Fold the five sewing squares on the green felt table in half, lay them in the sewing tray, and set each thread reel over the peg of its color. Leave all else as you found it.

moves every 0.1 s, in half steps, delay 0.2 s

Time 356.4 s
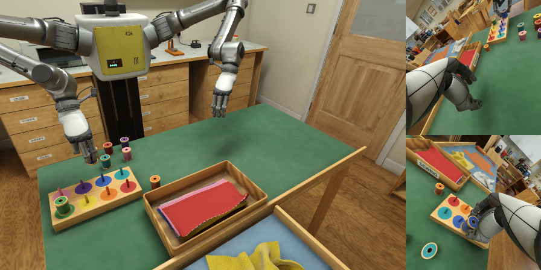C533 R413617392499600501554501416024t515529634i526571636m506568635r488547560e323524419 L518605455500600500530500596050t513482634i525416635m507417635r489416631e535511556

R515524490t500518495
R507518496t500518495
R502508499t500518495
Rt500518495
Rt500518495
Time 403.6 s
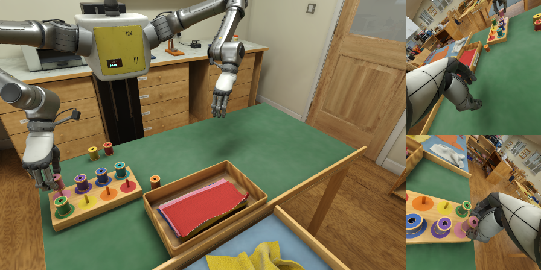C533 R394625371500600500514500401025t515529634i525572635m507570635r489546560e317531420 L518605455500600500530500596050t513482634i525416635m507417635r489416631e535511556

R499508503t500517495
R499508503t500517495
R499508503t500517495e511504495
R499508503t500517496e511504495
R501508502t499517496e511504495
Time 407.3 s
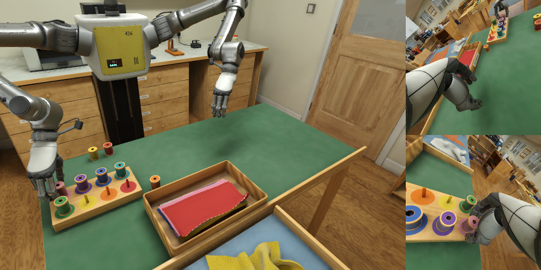C533 R394633371500600500514500401044t514520634i525581635m507581635r489544571e319534418 L518605455500600500530500596050t513482634i525416635m507417635r489416631e535511556

R501456512500498500500
R500456529500492500500
R500460543500486500500
R500474558500482500500
R501488562500482500500
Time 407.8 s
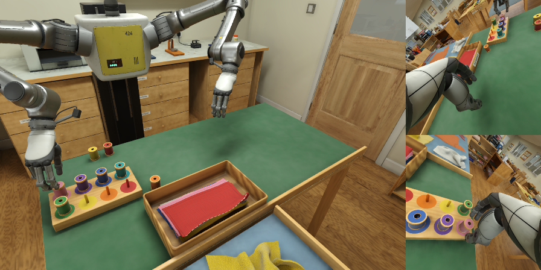C533 R394624374500600500517500401044t514520634i525581635m507581635r489544571e316530420 L518605455500600500530500596050t513482634i525416635m507417635r489416631e535511556

R501498567501482502500
R501500567503484501500
R503500565502484499500e490490507
R501500567502482499500
R501500567500482500500
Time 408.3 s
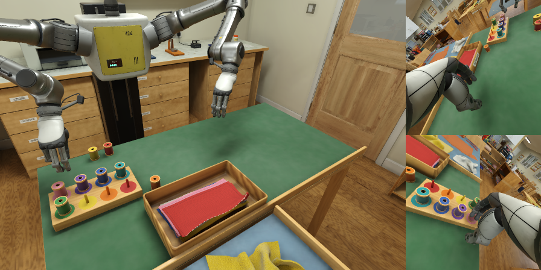C533 R394622390500600500533500405044t514520634i525581635m507581635r489544571e310528423 L518605455500600500530500596050t513482634i525416635m507417635r489416631e535511556

R501500567501482502500
R501500567501484502500
R501502567502484499500
R500504565502484499500
R500508565500486500500
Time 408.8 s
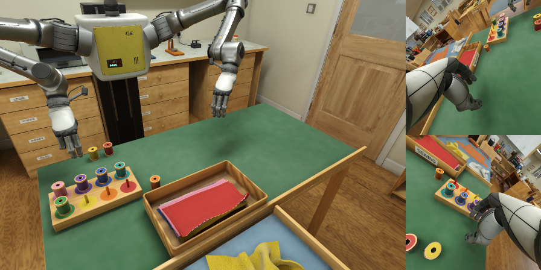C533 R395622407500600500547500412044t514520634i525581635m507581635r489544571e307527425 L518605455500600500530500596050t513482634i525416635m507417635r489416631e535511556

R502516564
R503526558
R502530549
R499532539501498502500
R499526524e522518486
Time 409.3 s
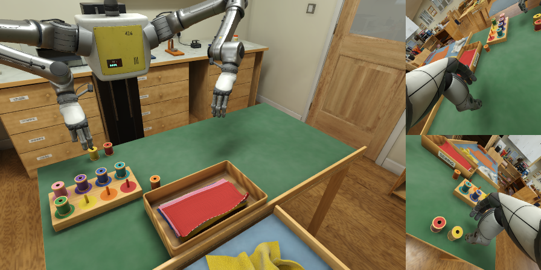C533 R395626423500600499554499416044t514520634i525581635m507581635r489544571e309529424 L518605455500600500530500596050t513482634i525416635m507417635r489416631e535511556

R499520513e519512489
R499512506e510506493
Re505504497
R499500503
hold
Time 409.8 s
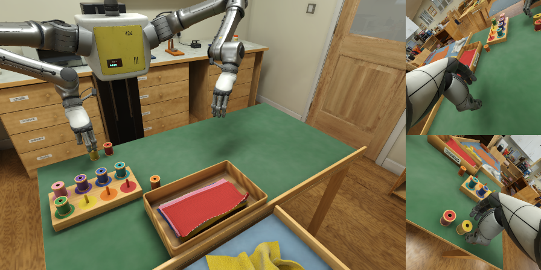C533 R395632427500600500554500416044t514520634i525581635m507581635r489544571e313534421 L518605455500600500530500596050t513482634i525416635m507417635r489416631e535511556

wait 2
R500500500
R500504500
R500510500
R500512500499502498500
R500514500
R499518503
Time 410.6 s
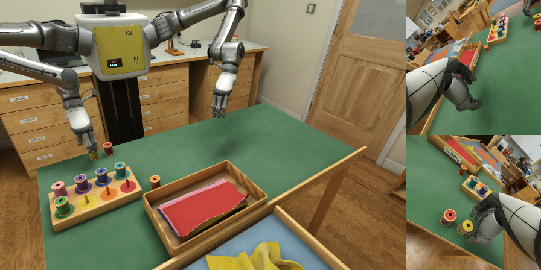C533 R395633427499600500554500416044t514520634i525581635m507581635r489544571e314535420 L518605455500600500530500596050t513482634i525416635m507417635r489416631e535511556

R499520503
R499518503
R498516501
R498514501
R499510503
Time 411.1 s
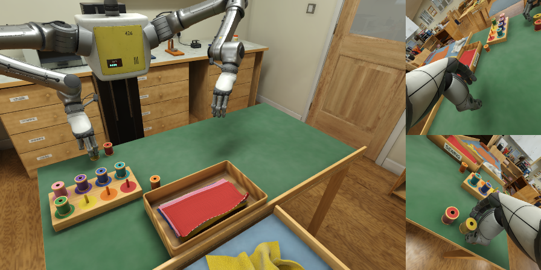C533 R395638427500600500554500416044t514520634i525581635m507581635r489544571e315539419 L518605455500600500530500596050t513482634i525416635m507417635r489416631e535511556

R499506503
R501502502
hold
hold
hold
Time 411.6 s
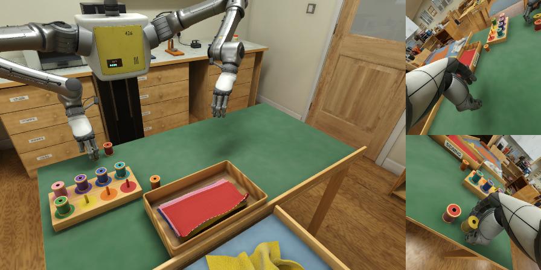C533 R395641427500600500554500416044t514520634i525581635m507581635r489544571e316541418 L518605455500600500530500596050t513482634i525416635m507417635r489416631e535511556

Rt501504500i500497500m500497500
Rt501506500i500495500m500495500
Ri500495500m500495500
Rt501505500i500495500m500495500
Rt501504500i500495500m500495500
Rt501504500i500495500m500495500
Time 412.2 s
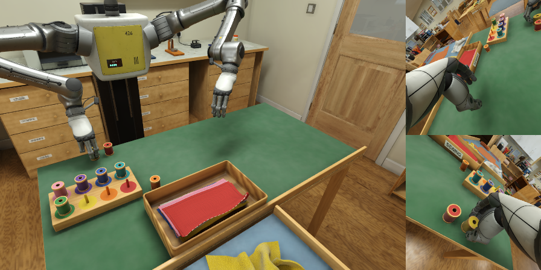C533 R395641427500600500554500416033t515526634i525575635m507575635r489544571e316541418 L518605455500600500530500596050t513482634i525416635m507417635r489416631e535511556

Rt500499500i501500500m500495500
Rt500502500i500499500m500499500
Rt501509498i499496499m500498499r500500499
Rt502516496i499493498m500496498r500500497
Rt501513497
